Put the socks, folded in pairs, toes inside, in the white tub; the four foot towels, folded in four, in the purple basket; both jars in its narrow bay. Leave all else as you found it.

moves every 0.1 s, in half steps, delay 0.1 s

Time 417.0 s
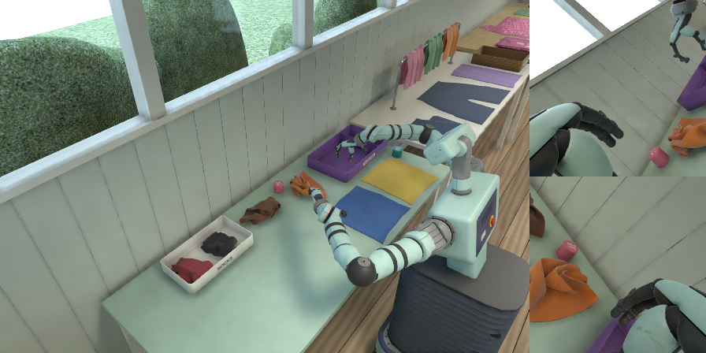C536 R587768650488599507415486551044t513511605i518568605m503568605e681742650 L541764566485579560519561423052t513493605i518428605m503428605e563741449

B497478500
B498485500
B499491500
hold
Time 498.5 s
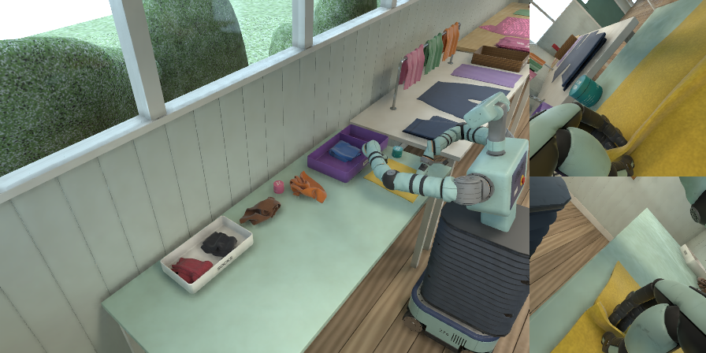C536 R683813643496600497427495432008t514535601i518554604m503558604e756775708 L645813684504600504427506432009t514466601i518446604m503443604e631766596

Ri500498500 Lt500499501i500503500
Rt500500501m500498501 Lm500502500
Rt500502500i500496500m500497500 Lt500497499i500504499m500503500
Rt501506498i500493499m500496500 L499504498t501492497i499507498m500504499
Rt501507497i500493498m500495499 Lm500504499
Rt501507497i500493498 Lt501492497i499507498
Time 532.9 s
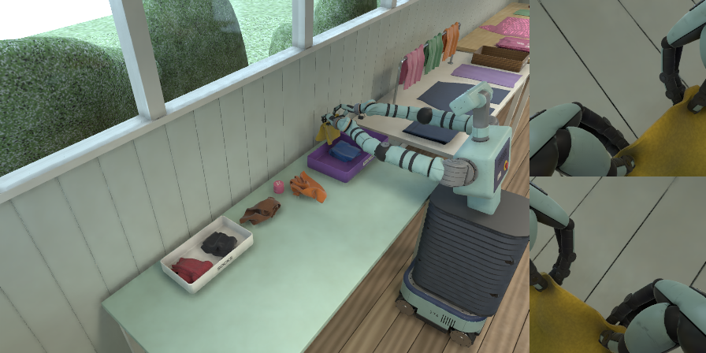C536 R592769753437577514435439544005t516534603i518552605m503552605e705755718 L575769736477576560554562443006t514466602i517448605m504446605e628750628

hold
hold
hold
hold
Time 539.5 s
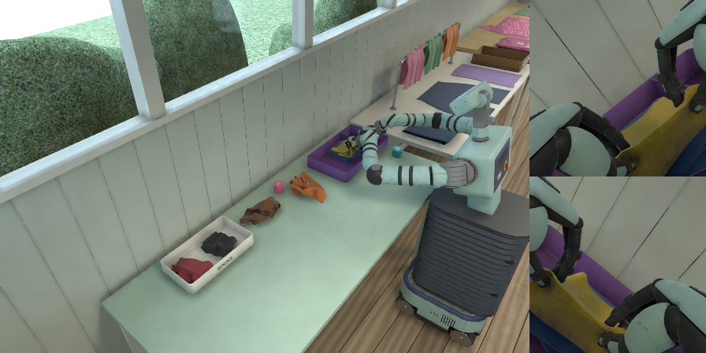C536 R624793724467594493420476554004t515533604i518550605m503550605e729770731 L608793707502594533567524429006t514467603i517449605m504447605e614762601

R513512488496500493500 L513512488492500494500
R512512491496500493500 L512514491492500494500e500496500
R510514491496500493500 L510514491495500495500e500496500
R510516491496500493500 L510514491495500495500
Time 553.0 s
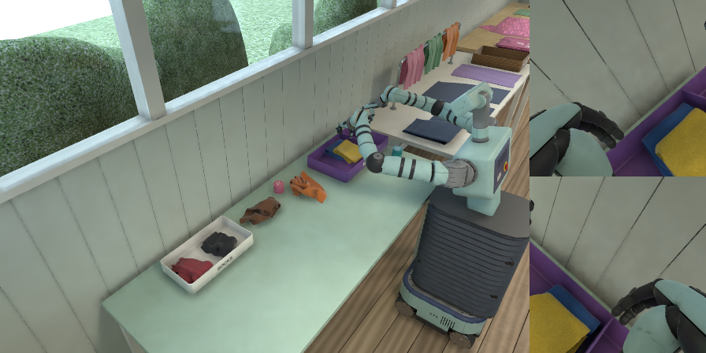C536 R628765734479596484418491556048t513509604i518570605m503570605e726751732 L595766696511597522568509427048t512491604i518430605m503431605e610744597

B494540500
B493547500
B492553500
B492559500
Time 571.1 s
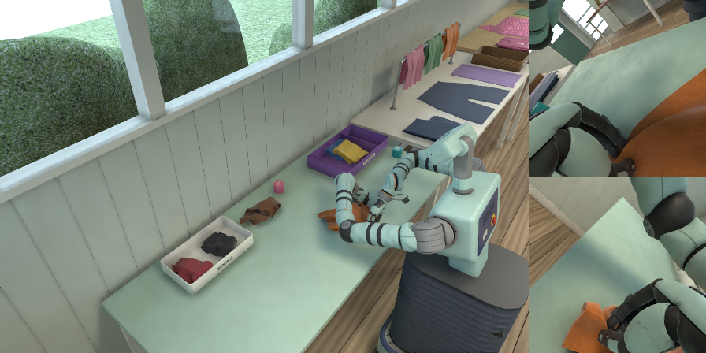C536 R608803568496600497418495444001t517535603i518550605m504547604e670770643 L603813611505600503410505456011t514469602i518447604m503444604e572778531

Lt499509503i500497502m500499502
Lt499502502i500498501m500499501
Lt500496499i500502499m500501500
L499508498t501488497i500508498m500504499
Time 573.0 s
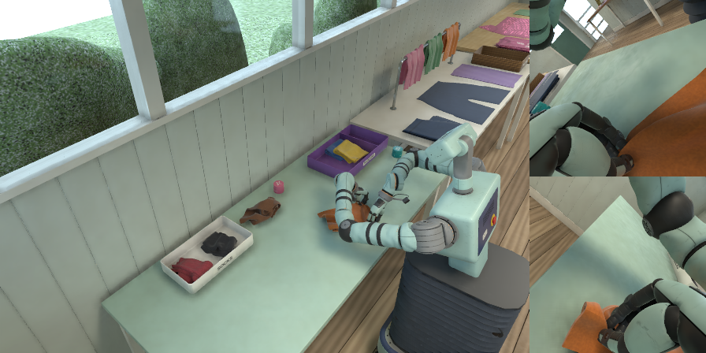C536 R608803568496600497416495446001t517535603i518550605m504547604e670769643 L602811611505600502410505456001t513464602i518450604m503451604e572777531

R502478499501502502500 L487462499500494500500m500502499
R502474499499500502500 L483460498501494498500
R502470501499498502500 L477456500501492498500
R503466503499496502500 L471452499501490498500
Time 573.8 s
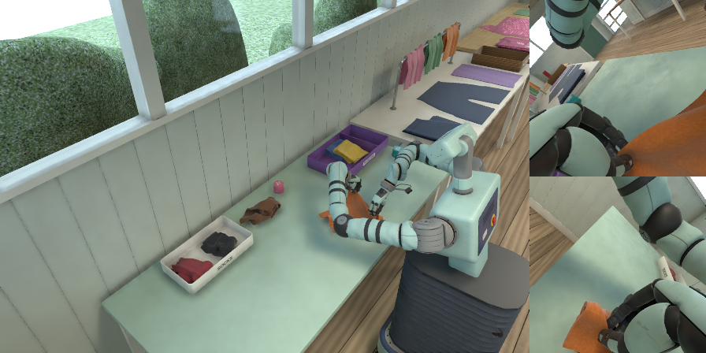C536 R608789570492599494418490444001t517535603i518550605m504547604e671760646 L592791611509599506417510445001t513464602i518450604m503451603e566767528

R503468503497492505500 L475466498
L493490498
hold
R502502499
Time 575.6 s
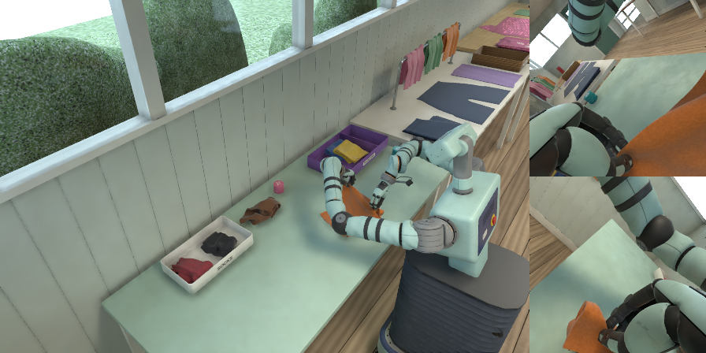C536 R608781571489599491422486439001t517535603i518550605m504547604e673757647 L585783611511599509421514440001t513464602i518450604m503451603e564763526

R506450507497492503500 L464446497503490495500
R504452507497494503500 L466448496503490497500
R504452507497494503500e507484504 L470450497503492497500
R506454507497494505500 L474450496503494497500
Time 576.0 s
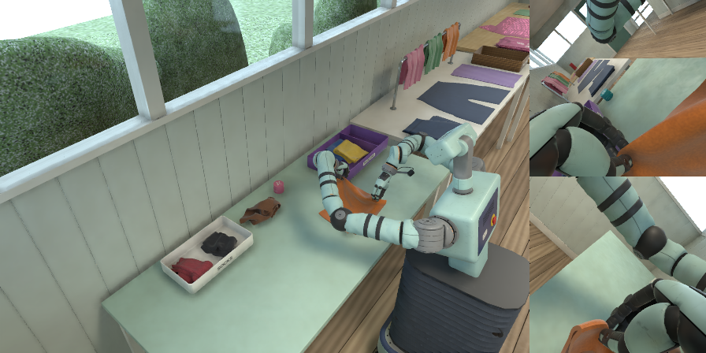C536 R609771573487598488425483436000t517535603i518549604m504547604e675751649 L578772611513598511426517435000t512464602i518450604m503451603e562756525

R506456507497494505500 L479454497503492497500
R503458505499494502500 L484456500503492497500
R503460505499494502500 L487458499504494499500
R505462505497494503500 L490458501504494499500
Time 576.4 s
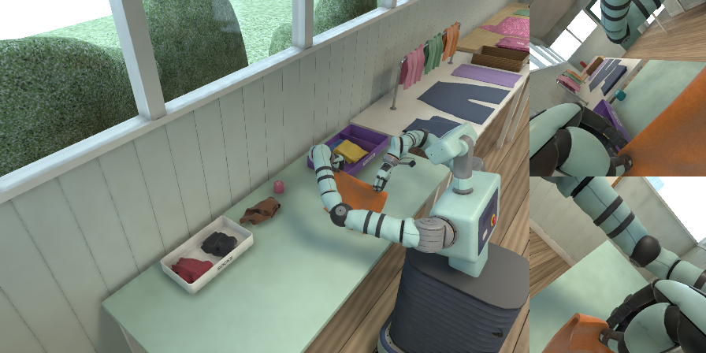C536 R610760575484598486429479433000t517535603i518549604m504547604e676747650 L572760611515598515430521431001t512464602i518450604m503451603e562751525

R505462505497494503500 L492460500501494498500
R505462505 L494462500501494498500
R505464503498496501500 L494464500504494499500
R504466501496494501500 L496466499504494499500
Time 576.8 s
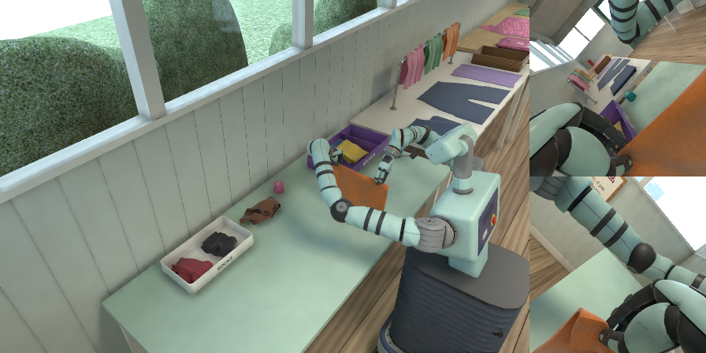C536 R610751576483597483432477430000t517535603i518549604m504547603e678743650 L570751612516597517434524429000t512464602i518450604m503451604e562746526

R506468500497494503500 L498468501501494498500
R507472502 L500470500501494498500
R504484501 L500482500
R503494497
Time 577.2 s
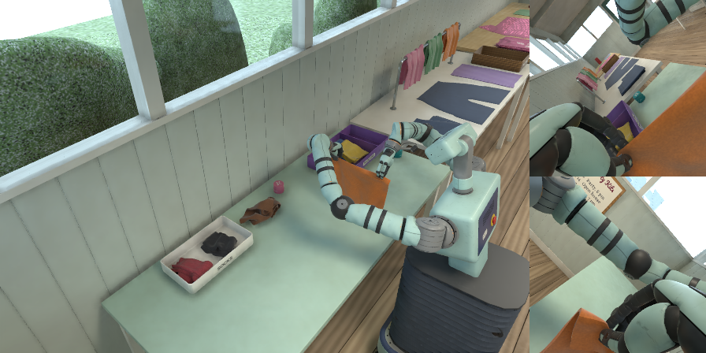C536 R611745577483597481435474429000t517535603i518549604m504547603e678740650 L570745612517597520437526426000t512463602i518450604m503451604e562742526

hold
hold
hold
hold
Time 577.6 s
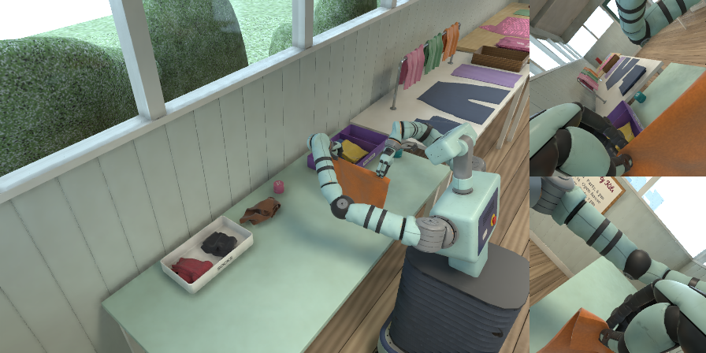C536 R611744577483597481435474429000t517535603i518549604m504547603e678740650 L570744612517597520438526426000t513463602i518450604m503451604e562741526

hold
hold
hold
hold
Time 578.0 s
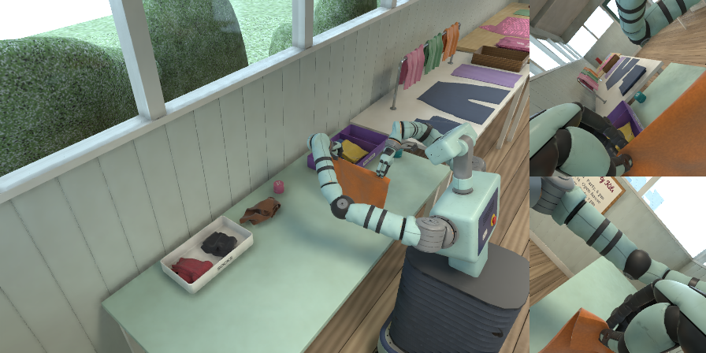C536 R611744577483597481435474429000t517535603i518549604m504547603e678740650 L570744612517597520438526426000t513463602i518450604m503451604e562741526

hold
hold
hold
hold
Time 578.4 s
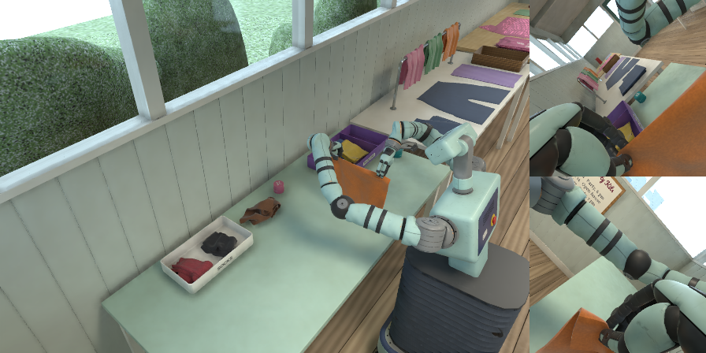C536 R611744577483597481435474429000t517535603i518549604m504547603e678740650 L570744612517597520438526426000t513463602i518450604m503451604e562741526

hold
hold
hold
hold
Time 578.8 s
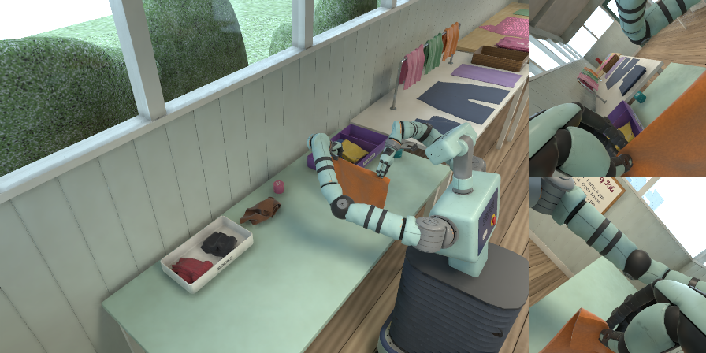C536 R611744577483597481435474429000t517535603i518549604m504547603e678740650 L570744612517597520438526426000t513463602i518450604m503451604e562741526

hold
hold
hold
hold
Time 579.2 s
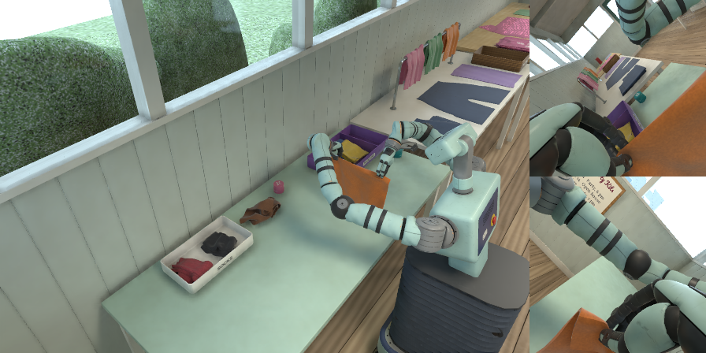C536 R611744577483597481435474429000t517535603i518549604m504547603e678740650 L570744612517597520438526426000t513463602i518450604m503451604e562741526

hold
hold
hold
hold
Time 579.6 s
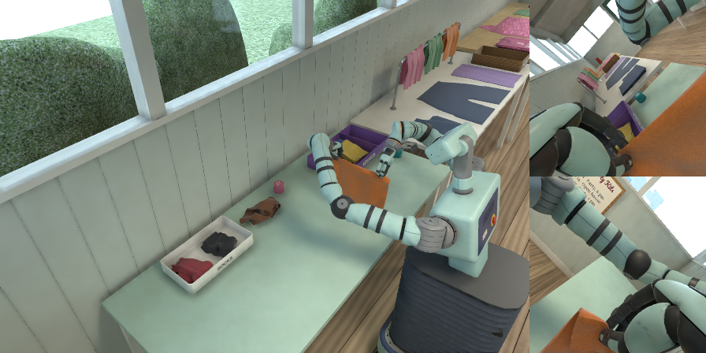C536 R611744577483597481435474429000t517535603i518549604m504547603e678740650 L570744612517597520438526426000t513463602i518450604m503451604e562741526

hold
hold
hold
hold
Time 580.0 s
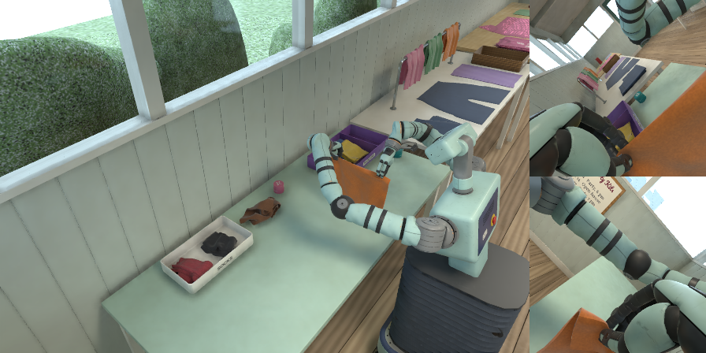C536 R611744577483597481435474429000t517535603i518549604m504547603e678740650 L570744612517597520438526426000t513463602i518450604m503451604e562741526

hold
hold
hold
hold
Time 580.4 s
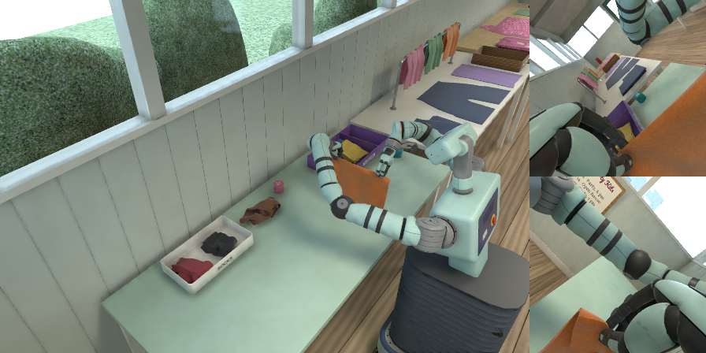C536 R611744577483597481435474429000t517535603i518549604m504547603e678740650 L570744612517597520438526426000t513463602i518450604m503451604e562741526

hold
hold
hold
hold
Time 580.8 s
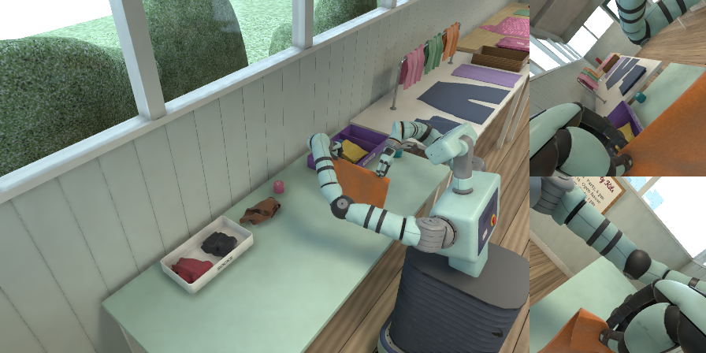C536 R611744577483597481435474429000t517535603i518549604m504547603e678740650 L570744612517597520438526426000t513463602i518450604m503451604e562741526

hold
hold
R497514488501500498500 L496514493499500502500
R491526482503500497500 L490526486497500505500
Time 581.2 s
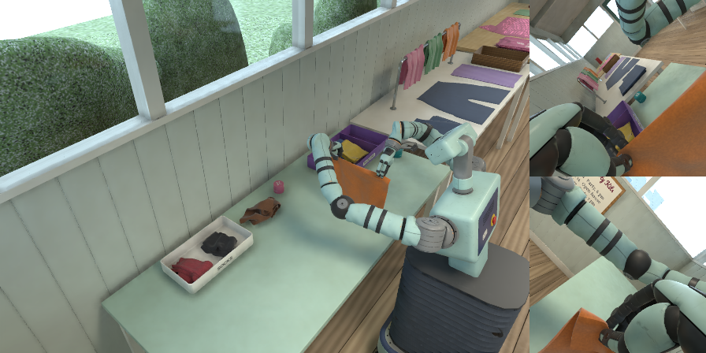C536 R611745577483597481434475429000t517535603i518549604m504547603e678740650 L570745612516597519437525426000t513463602i518450604m503451604e562741526

R486530479505500497500 L485530481495500505500
R486530477505498495500 L484530479495500503500
R483528474505500495500 L482526478495500503500e491504482
R479524468505500497500 L479526475493500506500
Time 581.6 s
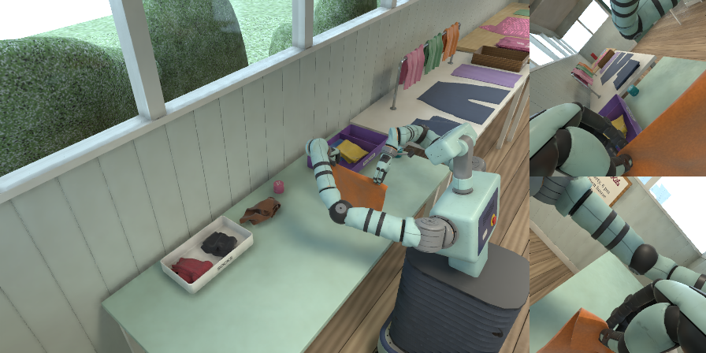C536 R607751573486598485434479428000t517535603i518549604m504547603e673741648 L566751608514598516437521425000t513464602i518450604m503451604e560744522

R478522464505500497500 L475524469493500506500
R476524463503500495500 L472522466495500503500
R473524461503500497500 L472524466495500503500
R474524463503500497500 L473526468
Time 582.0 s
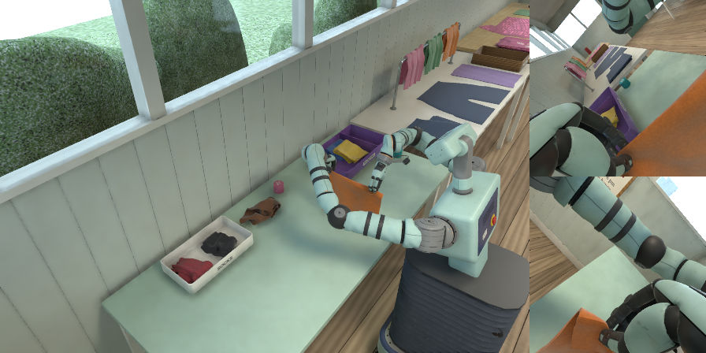C536 R602756566490599488433484427000t517535603i518549604m504547603e665740643 L560756601510599512436516425001t513464602i518450604m503451604e558745517

R476526465503500497500 L475524469497502503500
R476526465505500497500 L475524467497502503500
R478524464 L475526469497500503500
R479526466503500497500 L475526469497500503500
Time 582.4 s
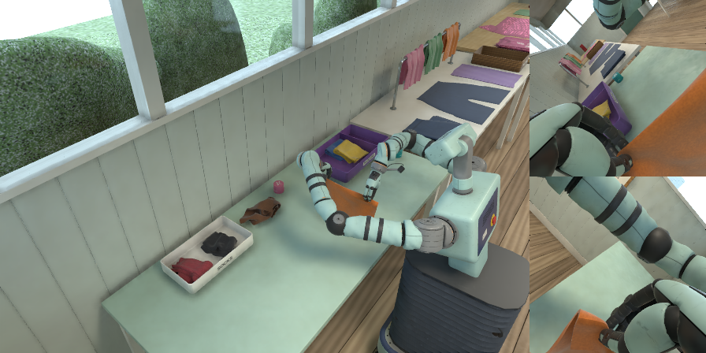C536 R595761559492599491433489427000t517535603i518549604m504547603e656740637 L554761594509599510436513425001t513464602i518450604m503451603e556748511

R477528467503500497500 L476526471
R477528467504500499500 L475528469499500502500
R479528466504500499500 L475528469
R479526466501500498500 L475528469
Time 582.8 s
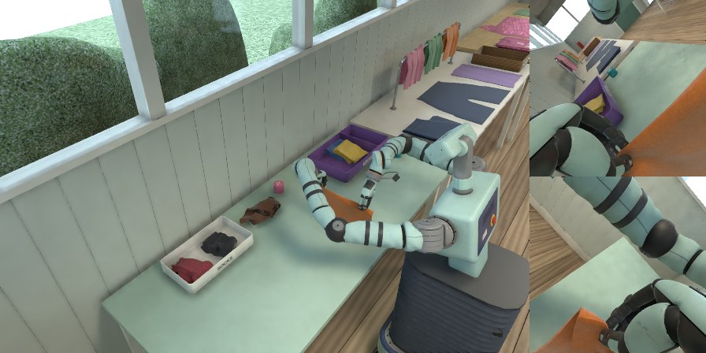C536 R590767552494600494433492426000t517535603i518549604m504547603e649742631 L549767587507599509435511424001t513464602i518450604m503451603e555751506

R477528467501500498500 L476528471
R477530467502500499500e475522467 L476528471
R479530466502500499500 L475530469
R479530466 L475530469500500500500
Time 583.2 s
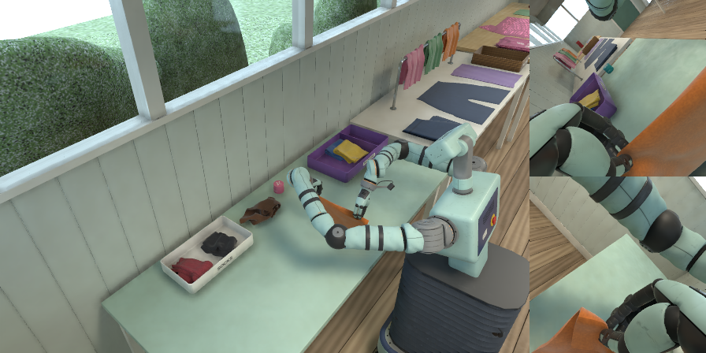C536 R584773546496600495433494426000t517535603i518549604m504547603e644744624 L543773581507599509435511425001t513464602i518450604m503451603e554754501

R479532466502500499500 L475530469501500498500
R477532467 L475530469
R477530467 L475530469502500499500
R481528468502500499500 L478528471502500499500
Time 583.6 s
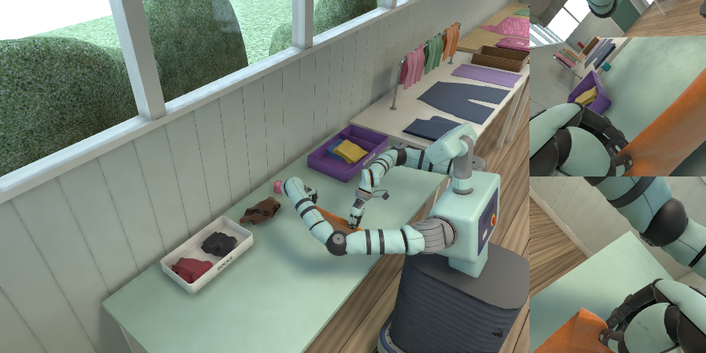C536 R578779539497600497433496426000t517535603i518549604m504547603e639747616 L537779574508599510436513425001t513464602i518450604m503451603e554757496

R482526470 L478526473502500499500
R480526470502500499500 L478526473502500499500
R482526472502500499500 L478526473501500498500
R482524472502500499500 L479524475501500498500
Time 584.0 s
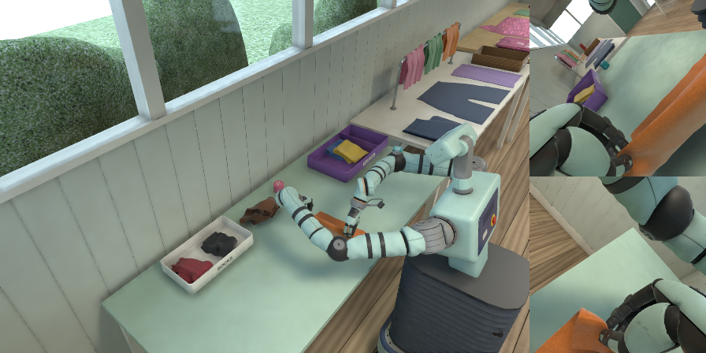C536 R573785533499600498433498426000t517535603i518549604m504547603e635750608 L532785568510599512436515425001t513464602i518450604m503451603e554760492

R482522472502500499500 L481522476
R485520473502500499500 L484520477502500499500
R494514483 L490512486
R502506493500500500500
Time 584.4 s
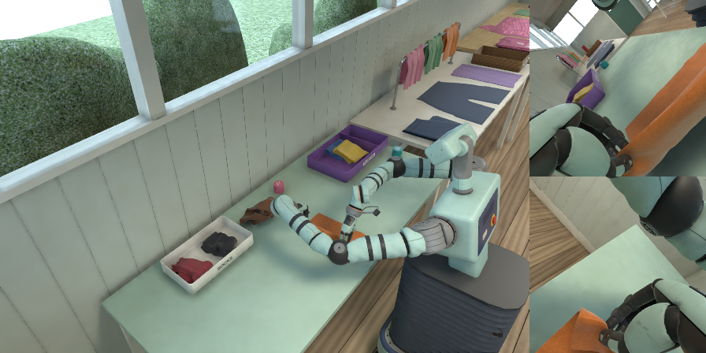C536 R569789527500600500433500426000t517535603i518549604m504547603e632752600 L527789562511598514436518425001t513464602i518450604m503451603e555762490

L502502501
hold
hold
R512496507 L511494510
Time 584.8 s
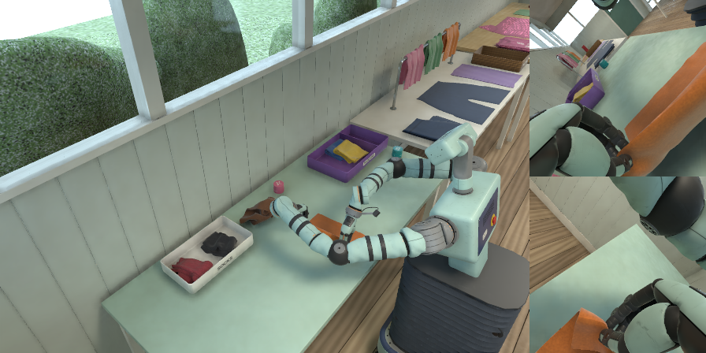C536 R569789527500600500432500426000t517535603i518549604m504547603e632752599 L527790562511598513436517425001t513464602i518450604m503451603e555762489

R521490515499500502500 L520490520499500502500
R522490521497500503500 L521490525497500503500
R522494521 L521492524
R521496517498498501500 L520494522499500502500
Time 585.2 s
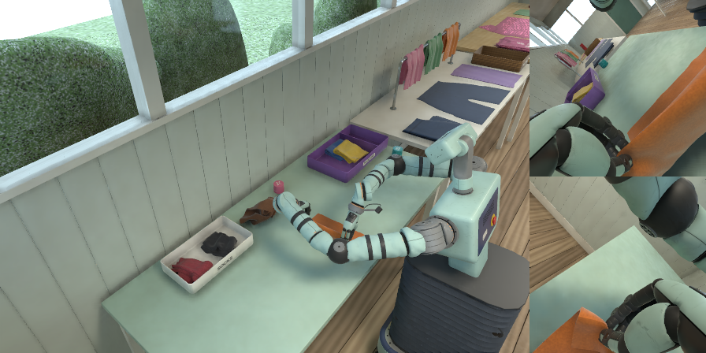C536 R572787531498600498432498426000t517535603i518549604m504547603e634752604 L530788566510599512436515425001t513464602i518450604m503451603e555762491

R520498513499498502500 L517496518499500502500
R520500513498500501500 L517498516498500501500
R518502514498500501500 L517502516498500501500
R518504512 L515504517499500502500
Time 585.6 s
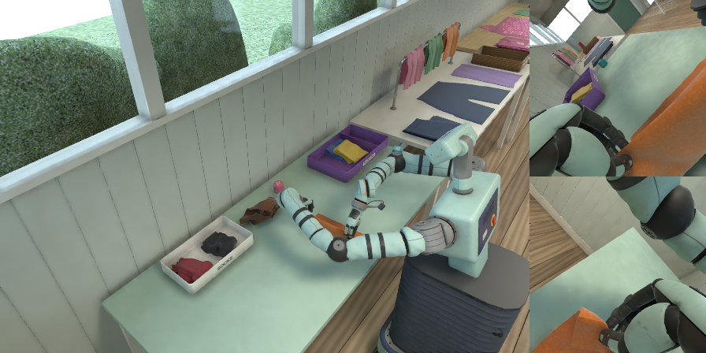C536 R575787535497600497433496426000t517535603i518549604m504547603e636752610 L534787570509599511436514424001t513464602i518450604m503451603e555762492

R516506512498500501500 L514504515499500502500
R515508511 L514506515499500502500
R517508510 L514508515499500502500
R518508512 L514508515498500501500
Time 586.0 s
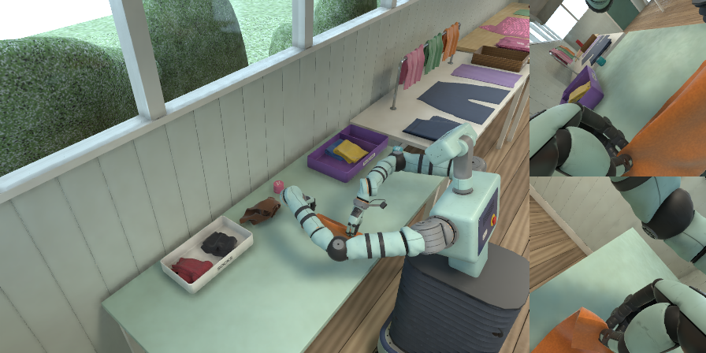C536 R577788538496600496433495426000t517535603i518549604m504547603e638754614 L536788573507599509436512424001t513464602i518450604m503451603e555762494

R518510512 L516508514498500501500
R518512514 L517510516499500502500
R521512515 L518512520499500502500
R521514517 L520514522
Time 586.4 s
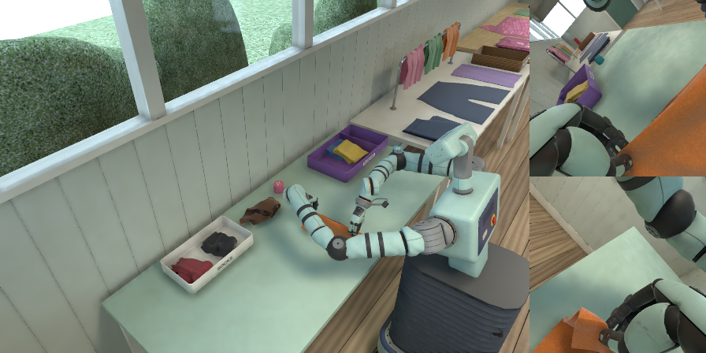C536 R580790541496600496433495426000t517535603i518549604m504547603e640755618 L539790576506599508436511424001t513464602i518450604m503451603e555763496

R521516517 L520516522499500502500
R522520519 L520518522497500503500
R524522521 L523520523
R524522521 L523522525
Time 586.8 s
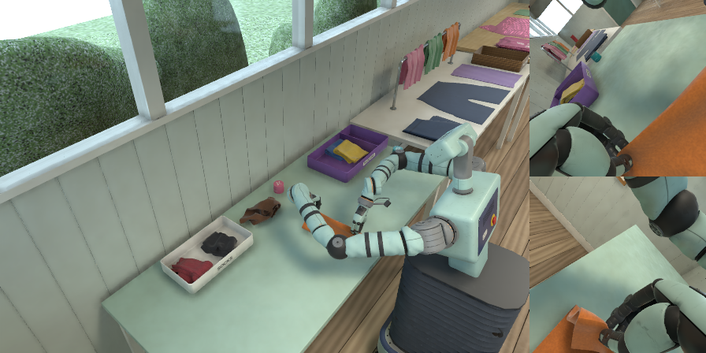C536 R584793546496600496433495426000t517535603i518549604m504547603e644758623 L543793581505600506436508424001t513464602i518450604m503451603e556765499

R523522519 L523520523499500502500
R518514512 L514514513
hold
hold
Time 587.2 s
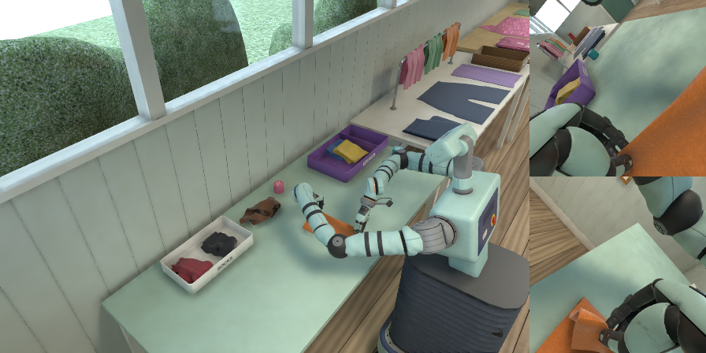C536 R588797550496600496433495426000t517535603i518549604m504547603e648761627 L546797585504600505436507424001t513464602i518450604m503451603e557767501

hold
hold
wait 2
R512510505 L508510508
R521518515 L516518514
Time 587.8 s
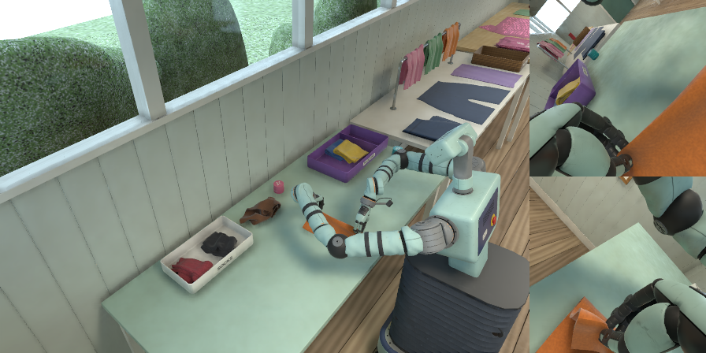C536 R588797550497600496433495426000t517535603i518549604m504547603e648760627 L547797585504600506436507424001t513464602i518450604m503451603e557767501

R523522517 L517520516
R522522515 L514520515
R519522509 L511520512
R516522506 L508520508
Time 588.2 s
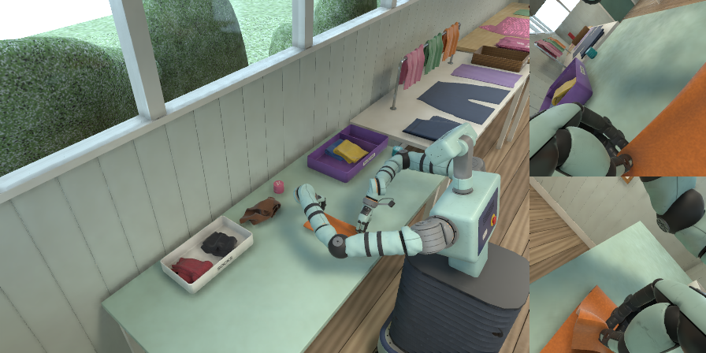C536 R592801554496600496432495426000t517535603i518549604m504547603e652763631 L550802588504600505436507424001t513464602i518450604m503451603e558770504

R514520505 L507520504
R509520502 L505520503
R506522498 L502520501
R505522495 L500520500
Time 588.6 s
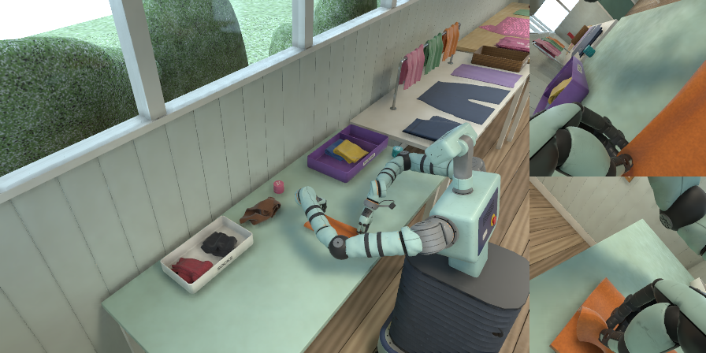C536 R593806556496600496432495426000t517535603i518549604m504547603e654766632 L551806589504600506435507424001t513464602i518450604m503451603e559772504

R502520491 L499520496
R499520490 L497520495498500501500
R497520488 L494520493
R497520488 L494518491499500502500
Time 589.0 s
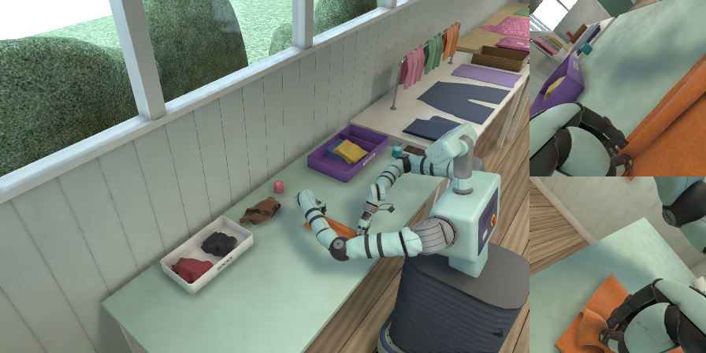C536 R592810555497600496432495426000t517535603i518549604m504547603e654769631 L550810588504600505435506424001t513464602i518450604m503451603e559774504

R499514490 L496512493
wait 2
R503506497t498511496i499491497 L500506500
R503508497t498509497i500492498m500499500 Lm501502500
R504508499t497505498i500495498m500500501 L501506502t501495498i499506498m501501500
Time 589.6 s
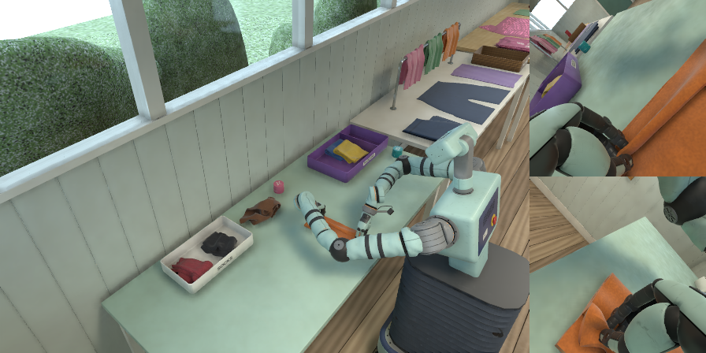C536 R592811554496600496433495426000t516535603i517549605m504547603e654771630 L549811587503600504435506424001t513464602i518450604m503451603e560775504

Rt497497500i500500499m500503501 Lt500505501i499500500m500497501
R506508498t496488501i500507500m500509501 L502506501t499513502i499494501m500493502
R506508500t496491502i500503501m500506502 Lt499511502i500496501m500494502
Rt497484502i501509501m500511502 L503506503t499516502i500489502m500489502
R504506501i501507501 L505504503t499512501i500493501m500493501
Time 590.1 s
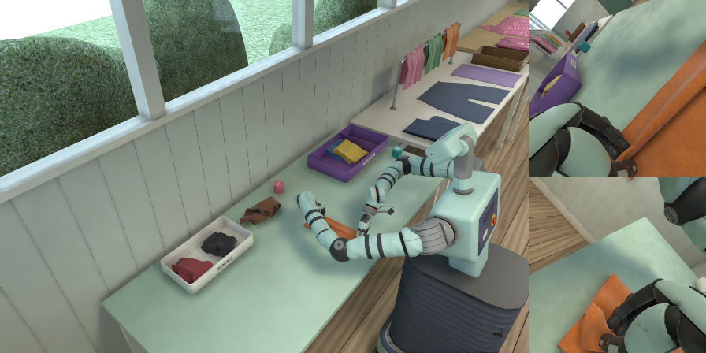C536 R592811554496600496433495426006t514532603i517551604m504550604e654771630 L549812588503600504435506424010t513470603i518448604m503448604e560775504

R504506501500500500500t499481501i501513501m499515502 L504502501t499517501i500488501m500488501
R504504501t499487501i501507501m499510502 L504502501t499511500i500494500m500494500
R504502501t500487500i500511500m499514501 L504502501t500515500i500489500m500490500
R504500499t501500500m499510500 L504500501t500510500i500493500m500494500
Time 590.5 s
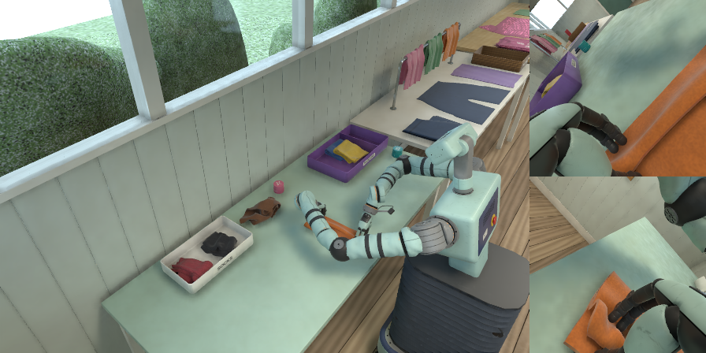C536 R593811554496600496432495426034t512514605i518561606m503561605e655771631 L550811589503600504436505424035t512484604i518437606m504436605e560775505

R502492499t501498500i500512499m500514499 L502490499t501514499i500489499m500490500e496488501
R502482499t501501500 L501480498m500495500e494484500
R501468498t501497500m500508500 L501466498t500504500i500499500m500499500e492480500
R501454498i500498501m500498501 L502452499t500498501m500501500
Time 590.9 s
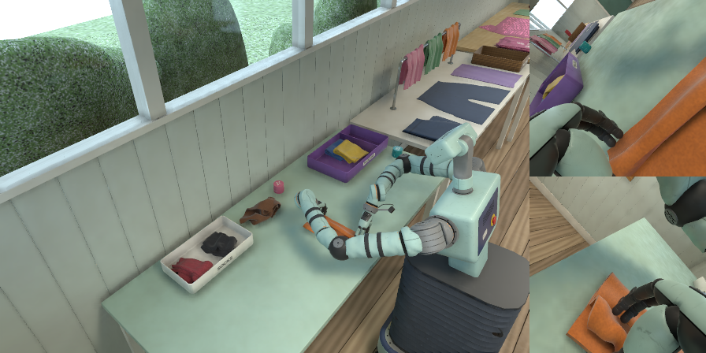C536 R593809555496600496433495426050t512511605i518573605m503574605e655769631 L550809589503600504435505424058t513498604i518427605m503427605e559773504

R504444499t500498500i500496501m500494501 L502444499t500490501i500507501m500503500
R504442499 L504442499t500494500i500502500
R502464499 L504464499t500496500i500501500
R502488499 L502488499t500495500i500504500m500503500
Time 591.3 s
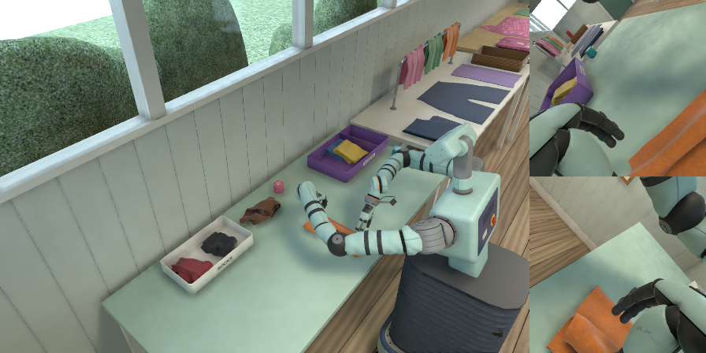C536 R593799554496600496433495426050t513509605i518571606m503572606e653761632 L550799589503600504435505424051t513493605i518431606m504429605e557767504

Lt500499500i500499500m500501500
Li500499500m500499500
R501502498t500502500i500498500m500497500 L502502499t499500500i500500499m500501500
R497514495t500503500m500498500 L502514499t500499500i500501500m500501500
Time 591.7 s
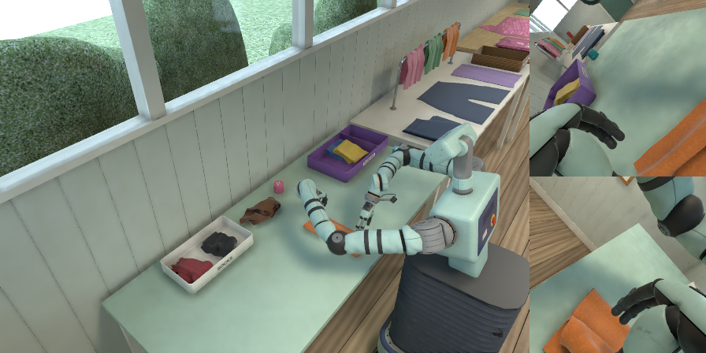C536 R593796554497600496433495426049t513509605i518570606m503570606e652760633 L550796589503600504435505424046t513490604i518431605m504431605e557766504

R490528494t500508499i500495499m500497499 L503528497t500497500i500502500m500503500
R488534493t500502500i500497500m500497500 L503534497t500496500i500502500m500501500
R489534490t500504500i500497500m500497500 L502534499t500492499i500506499m500503499
R489534490t500501500i500498500 L501534498t500500499i500501500m500501500
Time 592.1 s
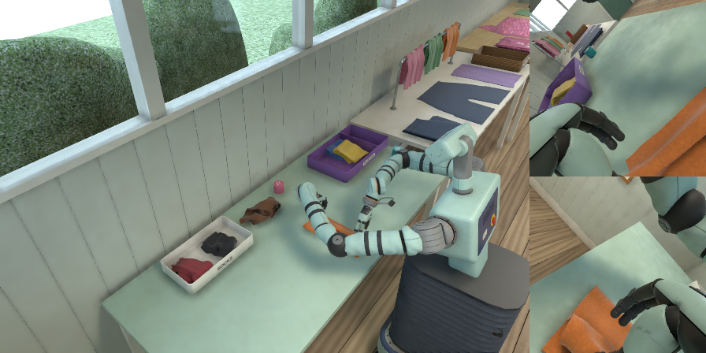C536 R591801553497600496433495426040t513514604i518566605m503567605e651763631 L550801588503600504435505424043t513488605i518433605m504433605e557769504

R490534492t500504500i500497500 L503532497t500494500i500504500m500503500
R495528495t501510498i500493499m500496499 L504526499t500501501i500500501
R501524498t500499500i500499500m500499500 L502524499t500496500i500503500m500501500
R502522499i500501500 L502522499t500502500i500499500
